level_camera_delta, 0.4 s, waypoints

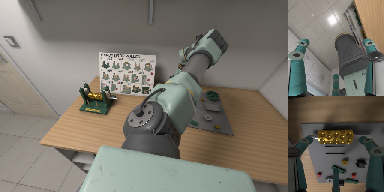R 253 505 666, 0 100 0, 71 0 -70, 130, tips 0 -73 146, 63 37 147, -63 36 146. L -426 149 -23, 0 100 0, 18 0 98, 142, tips 0 82 147, 71 -41 147, -71 -41 147. Base. Head -80 42. Camera 582, 0 67 74, 100 0 0

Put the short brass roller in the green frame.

R500526500500500500501t500500500i500500499m500500500 L500500500 B500500500 E500500
